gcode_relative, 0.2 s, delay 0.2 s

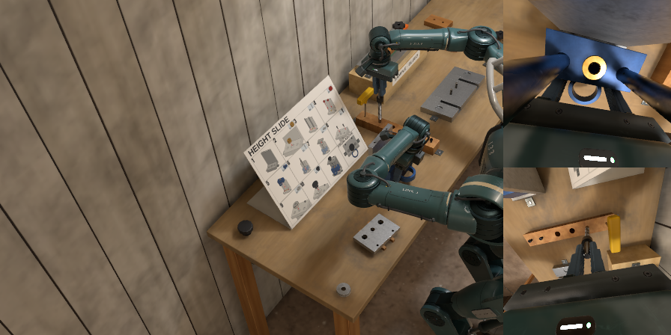R 589 -177 178, -1 0 -100, 100 1 -1, 12. L 400 -4 53, 18 0 -98, 0 -100 0, 68. Base. Camera -235 1193 1531, 52 -46 -72, -77 -62 -15

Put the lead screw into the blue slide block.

T1 G91 G1 X0.1 Y0.0 Z2.5 A0.0 B0.0 C0.0 S0.0
T2 G91 G1 X-2.9 Y0.1 Z4.0
